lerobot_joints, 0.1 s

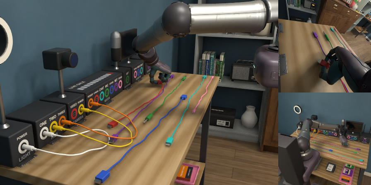R joints -23 92 -69 74 45 63 107, 548 -233 806, 13 -14 -98, -72 -69 0, 7, tips 18 31 107, 18 61 108, 6 45 63, -10 43 56, -22 42 51. Torso joints 727. Base. Camera 184 998 1196, 33 -89 -32, -94 -35 0
{"j1.pos": -23.0, "j2.pos": 92.1, "j3.pos": -69.4, "j4.pos": 73.8, "j5.pos": 44.8, "j6.pos": 62.8, "j7.pos": 106.7, "grip.pos": 7, "thumb_x.pos": 18.0, "thumb_y.pos": 30.9, "thumb_z.pos": 106.6, "index_x.pos": 18.0, "index_y.pos": 61.5, "index_z.pos": 108.4, "middle_x.pos": 6.0, "middle_y.pos": 44.7, "middle_z.pos": 62.8, "ring_x.pos": -10.4, "ring_y.pos": 42.7, "ring_z.pos": 55.8, "little_x.pos": -21.8, "little_y.pos": 41.6, "little_z.pos": 50.7, "t1.pos": 726.6, "forward.pos": 0.0, "left.pos": 0.0, "turn_left.pos": 0.0}

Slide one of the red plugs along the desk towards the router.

{"j1.pos": -16.9, "j2.pos": 93.2, "j3.pos": -70.2, "j4.pos": 70.0, "j5.pos": 45.1, "j6.pos": 58.2, "j7.pos": 100.2, "grip.pos": 0, "thumb_x.pos": 18.9, "thumb_y.pos": 44.4, "thumb_z.pos": 99.1, "index_x.pos": 20.8, "index_y.pos": 46.0, "index_z.pos": 98.9, "middle_x.pos": 6.0, "middle_y.pos": 44.3, "middle_z.pos": 62.8, "ring_x.pos": -10.6, "ring_y.pos": 42.5, "ring_z.pos": 55.7, "little_x.pos": -21.1, "little_y.pos": 41.0, "little_z.pos": 50.8, "t1.pos": 726.9, "forward.pos": 0.1, "left.pos": 0.0, "turn_left.pos": 0.0}
